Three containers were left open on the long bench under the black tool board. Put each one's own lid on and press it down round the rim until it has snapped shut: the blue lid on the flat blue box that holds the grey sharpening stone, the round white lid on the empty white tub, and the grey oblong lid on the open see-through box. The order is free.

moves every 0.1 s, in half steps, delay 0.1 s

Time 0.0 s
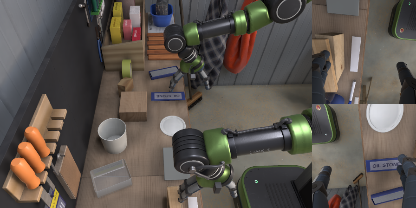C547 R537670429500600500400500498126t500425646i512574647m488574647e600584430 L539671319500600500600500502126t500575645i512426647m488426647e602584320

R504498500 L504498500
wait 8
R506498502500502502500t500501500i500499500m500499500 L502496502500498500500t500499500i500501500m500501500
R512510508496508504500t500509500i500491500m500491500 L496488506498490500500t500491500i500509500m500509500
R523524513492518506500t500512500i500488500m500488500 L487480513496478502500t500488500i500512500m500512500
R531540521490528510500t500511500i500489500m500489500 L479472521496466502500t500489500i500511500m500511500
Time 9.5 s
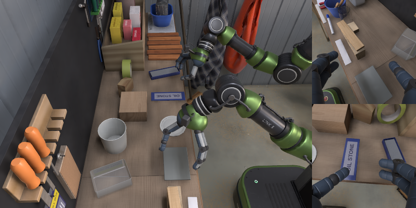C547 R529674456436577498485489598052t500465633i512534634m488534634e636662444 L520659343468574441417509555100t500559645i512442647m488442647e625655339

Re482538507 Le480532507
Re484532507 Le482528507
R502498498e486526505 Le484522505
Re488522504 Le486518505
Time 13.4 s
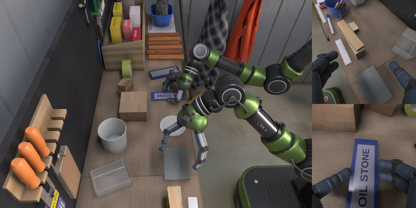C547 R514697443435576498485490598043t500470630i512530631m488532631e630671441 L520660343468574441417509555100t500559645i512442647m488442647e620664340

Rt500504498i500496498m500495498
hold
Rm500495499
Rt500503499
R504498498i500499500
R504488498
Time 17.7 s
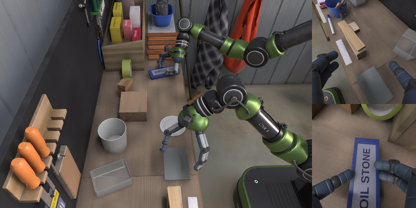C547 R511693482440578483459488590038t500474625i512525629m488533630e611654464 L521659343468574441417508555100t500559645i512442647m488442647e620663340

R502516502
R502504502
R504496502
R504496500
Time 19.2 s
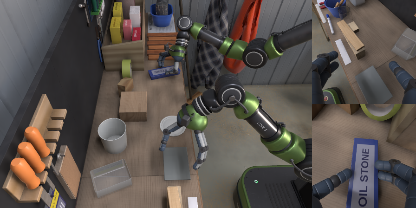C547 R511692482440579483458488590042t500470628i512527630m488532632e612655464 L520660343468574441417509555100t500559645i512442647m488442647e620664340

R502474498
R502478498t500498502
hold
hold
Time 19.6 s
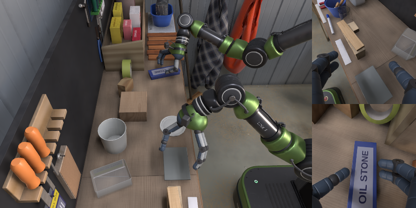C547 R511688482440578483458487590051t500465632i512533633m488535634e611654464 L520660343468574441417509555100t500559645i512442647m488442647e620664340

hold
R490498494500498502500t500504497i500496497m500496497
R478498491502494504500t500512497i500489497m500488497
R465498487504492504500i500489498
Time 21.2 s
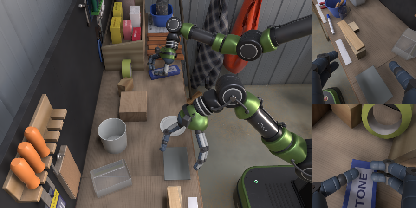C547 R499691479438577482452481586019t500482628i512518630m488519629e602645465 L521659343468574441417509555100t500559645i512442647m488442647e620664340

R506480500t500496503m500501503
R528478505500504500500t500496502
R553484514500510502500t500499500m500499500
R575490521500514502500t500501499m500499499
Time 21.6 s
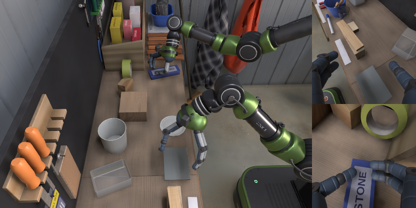C547 R502689480438577484454482587024t500478631i512519631m488520632e605649464 L520660343469574441417509555100t500559645i512442647m488442647e620664340

R581496523500516500500
R583496525500516500500
R581500523500516500500
R571506521500514500500
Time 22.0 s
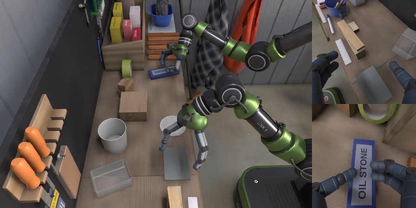C547 R515688484437577489462481590022t500479630i512519631m488519631e615658462 L520660343468574441417509555100t500559645i512442647m488442647e620664340

R557514516500510500500
R534520509500506500500
R516522503
R504520500
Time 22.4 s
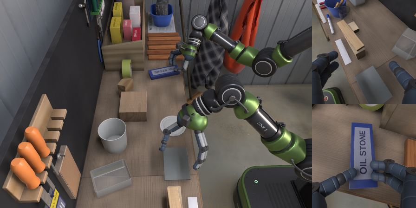C547 R523691487436576493467481593022t500480629i512519631m488519631e623664460 L520660343468574441417509555100t500559645i512442647m488442647e620664340

R504520500
R504512500t500500501
R504502502
R502490502
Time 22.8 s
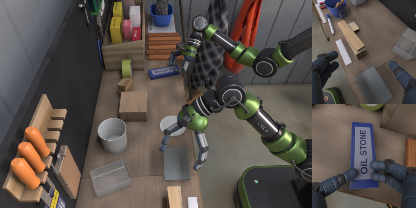C547 R524691486436576493467481593021t500481629i512519631m488520631e624664460 L520660343468574441417509555100t500559645i512442647m488442647e620664340

R502482500 L502498500
R502480500t500499501
hold
hold
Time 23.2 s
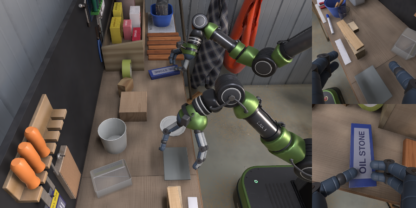C547 R524689487436577493467482593022t500480630i512519631m488519631e624664461 L520660344468574441417509555100t500559645i512442647m488442647e620664340

hold
L500500498
hold
L502498498
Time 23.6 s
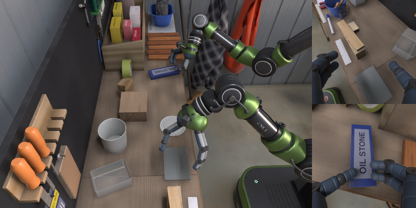C547 R524689487436577493467482593022t500480630i512519631m488519631e624664461 L520660343468574441417509555100t500559645i512442647m488442647e620664340

R503488486500502500500t500492500i500508500m500508500
R505468466500504502500t500484504i500517504m500517504
R508450440498508504500t500477515i500524516m500524516
R509440418496512504500t500476514i500528515m500528515
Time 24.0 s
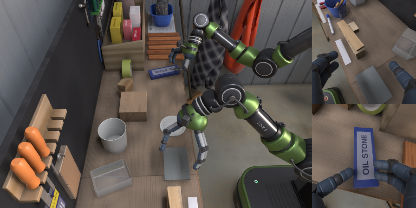C547 R524686484436576494469481593041t500470632i512528633m488528633e624664459 L520660343468574441417509555100t500559645i512442647m488442647e620664340

R512444399496516506500t500472510i500527510m500526510
R513452385496518506500t500477504i500522503m500522503
R515462377494520508500t500484501
R513468373494522510500
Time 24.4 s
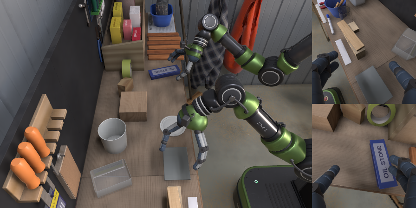C547 R525677466433574499479482596103t500439646i512560647m488559647e628669451 L520660343469574441417509555100t500559645i512442647m488442647e620664340

R513474371492524510500
R513474371492524510500
R515474371492524510500
R515474371494524510500
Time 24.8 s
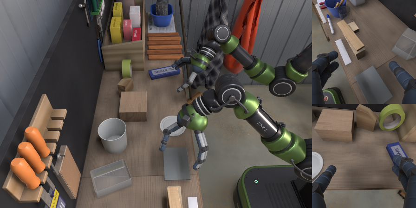C547 R527671442429570507496486599112t500435646i512564647m488564647e638675438 L520660343468574441417509555100t500559645i512442647m488442647e620664340

R515474371494524510500
R513474371494524510500
R513476381494520510500
R512480399494518508500
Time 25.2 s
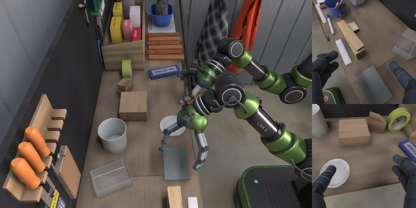C547 R529668422427567515510489599112t500435646i512564647m488564647e643676432 L520660343468574441417509555100t500559645i512442647m488442647e620664340

R509484430496512506500
R504490462
hold
hold
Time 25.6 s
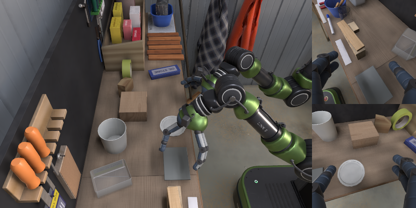C547 R530665411426564519517491598112t500435646i512564647m488564647e644677428 L520660343468574441417509555100t500559645i512442647m488442647e620664340

hold
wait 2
R502500502
hold
hold
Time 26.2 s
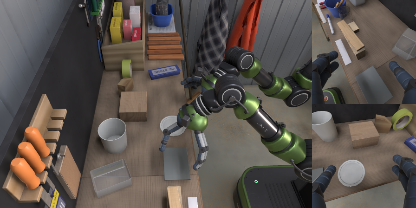C547 R530665411426564519517491598112t500435646i512564647m488564647e644677428 L520660343468574441417509555100t500559645i512442647m488442647e620664340

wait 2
Rt500498500i500502500m500502500
Rt500495500i500505500m500505500
Rt500492500i500508500m500508500
Rt500492500i500508500m500508500
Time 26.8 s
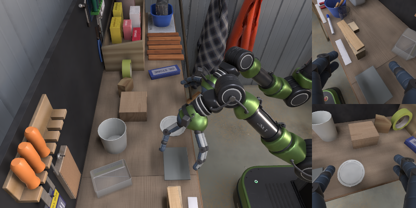C547 R530666411426564519517491598121t500430645i512569647m488569647e645677428 L520660343468574441417509555100t500559645i512442647m488442647e620664340

hold
hold
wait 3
Re494504498 Le494502502
R502496500 L502498500
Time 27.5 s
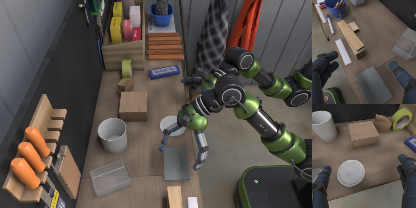C547 R530666411426564519517491598126t500425645i512574647m488574647e644677428 L520660343468574441417509555100t500559645i512442647m488442647e620664340

Re488512498 Le490508502
Re486516497 Le488510504
Re482522497 Le484516505
Re480524497 Le484518505
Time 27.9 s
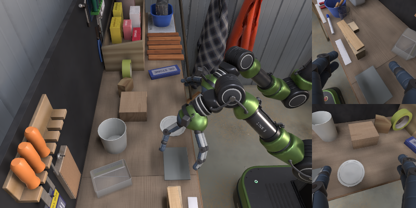C547 R530665411426564519517491598126t500425645i512574647m488574647e643678428 L520660343468574441417509555100t500559645i512442647m488442647e619665341

Re476526495 L502496498e482520507
R502496498e472530495 Le480522507
Re470532495 Le476524509
Re466534493 L502498500e476526509
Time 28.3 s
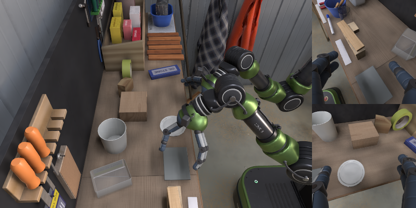C547 R530665411426564519517491598126t500425645i512574647m488574647e640683427 L520659343468574441417509555100t500559645i512442647m488442647e617669342

Re464536493 Le474526509
Re462536494 Le472526509
Re460536494 Le472526509
Re460534494 Le472526509
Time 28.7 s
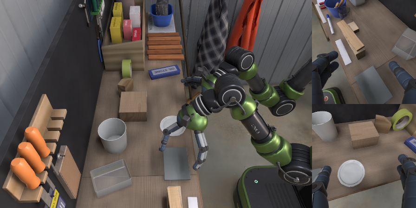C547 R530665411426564519517491598126t500425645i512574647m488574647e634689427 L520659343468574441417509555100t500559645i512442647m488442647e613674343

Re458532494 Le472524509
Re458532494 Le472524509
Re458530494 Le472524509
Re458530494 Le472522509
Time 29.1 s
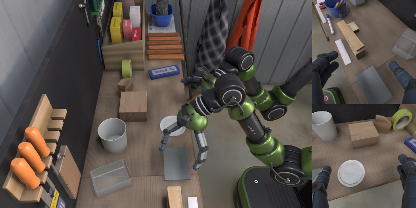C547 R530665411426564519517491598126t500425645i512574647m488574647e625697425 L520659343468574441417509555100t500559645i512442647m488442647e607680345

Re458528494 Le472522509
Re458526494 Le472520509
Re458526494 Le474520509
R502498500e458524494 Le474520509
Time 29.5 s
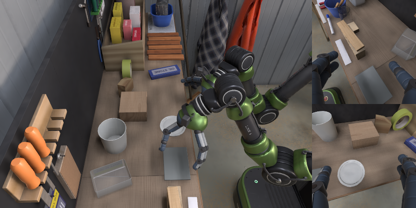C547 R530665411426564519517491598126t500425645i512574647m488574647e618702424 L520659343468574441417509555100t500559645i512442647m488442647e603684347

Re458524494 Le474518509
Re464520493 Le478516507
Re470516495 Le482512507
Re476512497 L502500500e486510505
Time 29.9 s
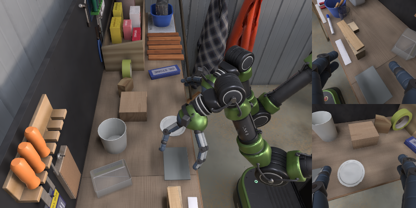C547 R530665411426564519517491598126t500425645i512574647m488574647e612705423 L520659343469574441417509555100t500559645i512442647m488442647e600686348

Le488508502
R502500500
hold
Re498504500 Le496502500
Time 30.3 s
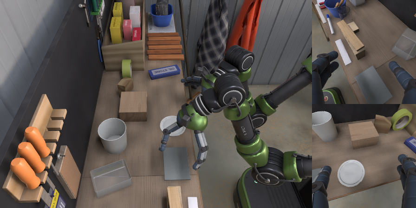C547 R530665411426565519517491598126t500425645i512574647m488574647e609706423 L520659343468574441417509555100t500559645i512442647m488442647e598688349

hold
R502500498
hold
hold
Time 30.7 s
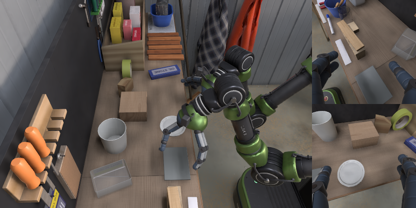C547 R530665411426564519517491598126t500425645i512574647m488574647e608707423 L520659343468574441417509555100t500559645i512442647m488442647e597688349

hold
R492522488498500492500t500504500i500497500m500497500
R477548475495500482500t500505500i500495500m500495500
R462576462493500472500t500505500
R456588454493500466500t500505500i500496500m500496500 L502500498
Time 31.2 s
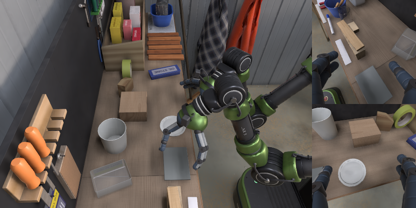C547 R527671408430569518516492598124t500429646i512570647m488570647e608707422 L520659343468574441417509555100t500559645i512442647m488442647e597688349

R458584456493500468500t500505500i500496500m500496500
R466568463493500472500i500496500m500496500
R481542479t500503500i500498500m500499500
R494518490498500492500t500509502i500493501m500494501
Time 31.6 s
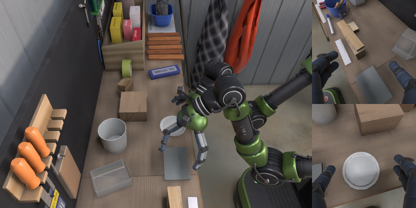C547 R520685401444582515515493599114t500434646i512565647m488565647e607705420 L520660343468574441417509555100t500559645i512442647m488442647e597688349

Rt500502500i500499500m500499500
Rt500507501i500495501m500495501
Rt500495499i500503499m500502499
R502502500
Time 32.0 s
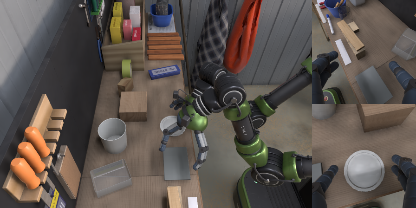C547 R520686401446583514515493599105t500440647i512562648m488562648e607705420 L520660343468574441417509555100t500559645i512442647m488442647e597688349

R500516500i500503499
R502530500
R502536502
R502530500
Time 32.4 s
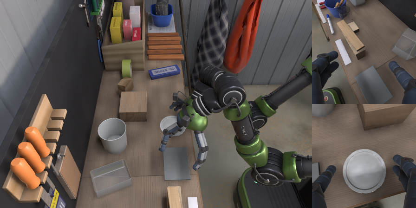C547 R520690401446583514515493599113t500434646i512564647m488565647e608706421 L520660343468574441417509555100t500559645i512442647m488442647e597688349

R502524500
R502520500
R502514500
hold
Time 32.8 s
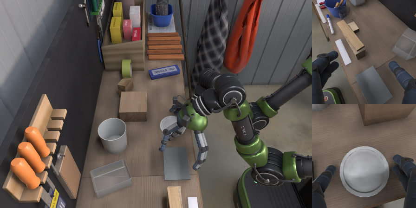C547 R520694401446583514515494599113t500434646i512564647m488565647e611709421 L520660343468574441417509555100t500559645i512442647m488442647e597688349

hold
hold
R502502498t500504500i500496500m500496500
R502498498t500512500i500488500m500488500
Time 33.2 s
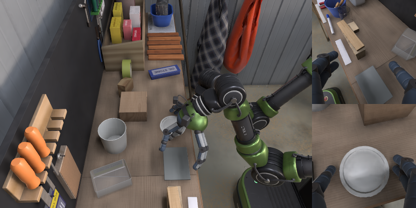C547 R520694401445583513515495599113t500434646i512564647m488565647e612709422 L520660343468574441417509555100t500559645i512442647m488442647e597688349

Ri500488500
Rt500512500i500488500m500488500
R502498502t500512500i500488500m500488500
Rt500501500i500495500m500499500
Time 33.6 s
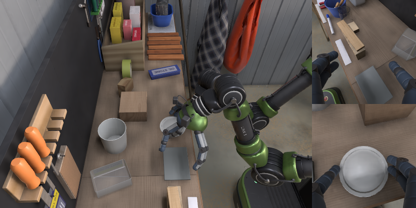C547 R520694401446583514515494599091t500444645i512551647m488554647e611709421 L520660343468574441417509555100t500559645i512442647m488442647e597688349

Rt500505500i500497500m500496500
Rt500509500i500495500m500493500
Rt500513500i500492500m500490500
Rt500512500i500492500m500490500
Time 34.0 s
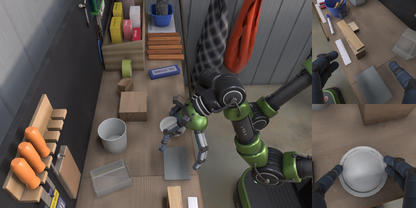C547 R520694401446583514515493599078t500451645i512543647m488549646e611709421 L520660343468574441417509555100t500559645i512442647m488442647e597688349

hold
R500498500
R500484500
R498466498
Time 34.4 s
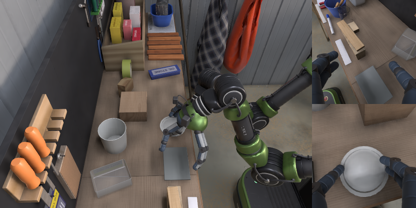C547 R520693401446583514515493599075t500452645i512539647m488550647e611708421 L520660343468574441417509555100t500559645i512442647m488442647e597688349

R494434496
R488408492
R480388489
R469382481
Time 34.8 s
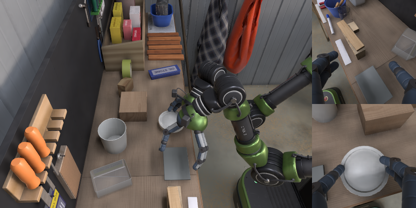C547 R518682400446583514515493599075t500453645i512538647m488551647e605704420 L520660343468574441417509555100t500559645i512442647m488442647e597688349

R451394470
R434412459
R420436447
R414454442
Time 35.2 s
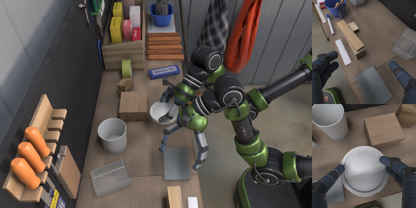C547 R506663394446583514515493599075t500453645i512538647m488551647e590685414 L520660343468574441417509555100t500559645i512442647m488442647e597688349

R409468440
R409476440
R418480445
R432486455
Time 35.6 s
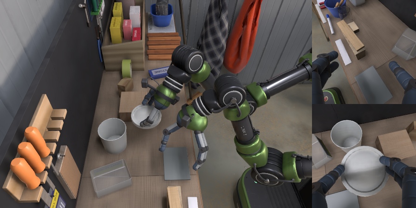C547 R492659385447583514515493599075t500453645i512538647m488551647e584674410 L520660343468574441417509555100t500559645i512442647m488442647e597688349

R459490470
hold
hold
hold
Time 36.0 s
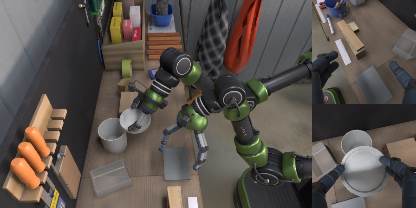C547 R485657380446583514515493599075t500453645i512538647m488551647e581665407 L520660343468574441417509555100t500559645i512442647m488442647e597688349

hold
R476504499
R450508498
R426510495
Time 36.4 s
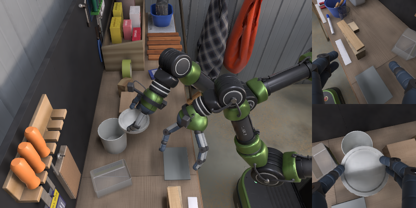C547 R483658380446583514515493599075t500453645i512538647m488551647e581665407 L520660343468574441417509555100t500559645i512442647m488442647e597688349

R416512495498498502500
R418518493
R428526495
R454536498
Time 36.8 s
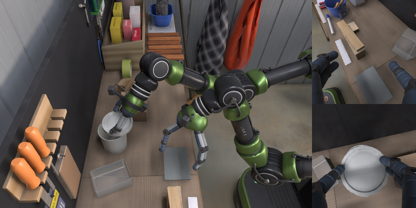C547 R466662379446583513515494599075t500453645i512538647m488551647e577648408 L520660343468574441417509555100t500559645i512442647m488442647e597688349

R478542499
R496536500
R502526500
hold
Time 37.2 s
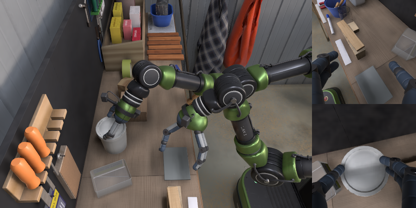C547 R463668379446583513515494599075t500453645i512538647m488551647e576648409 L520660343468574441417509555100t500559645i512442647m488442647e597688349

R504506500500500500500
hold
hold
R504500502
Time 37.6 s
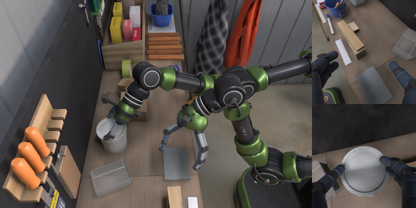C547 R463669379445583513515494599074t500453645i512538647m488551646e576648409 L520660343468574441417509555100t500559645i512442647m488442647e597688349

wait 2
R502508500
R502516500
R504524500
R504534502
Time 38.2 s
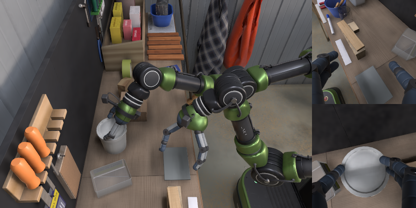C547 R463669378445583513515494599074t500453645i512538647m488551646e576648409 L520659343468574441417509555100t500559645i512442647m488442647e597688349

R502540502
R502546502
R502546502
R502548502
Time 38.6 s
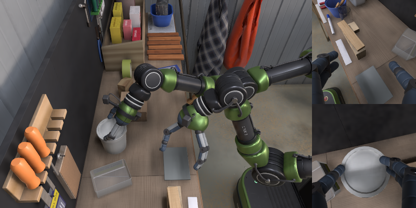C547 R463669378444582513514494599074t500454645i512538647m488552646e577650409 L521659343468574441417508555100t500559645i512442647m488442647e597688349

hold
R502544504
R502534504
R502522504
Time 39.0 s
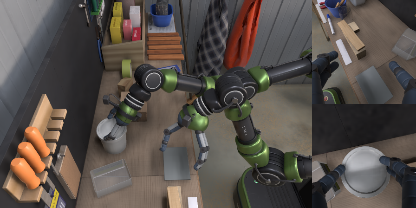C547 R463669378443581513514494599074t500454645i512538647m488553645e577649409 L521659343468574441417508555100t500559645i512442647m488442647e597688349

R502510504
R504500504
R504498504
hold
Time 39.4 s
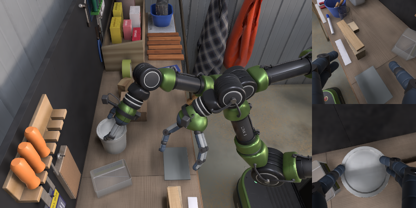C547 R463669378445583513514494599074t500453645i512538647m488552646e576648409 L520660343469574441417509555100t500559645i512442647m488442647e597688349

hold
hold
R502498502t500504500i500504500m500492501
R502496500t500496501i500512501m500499501
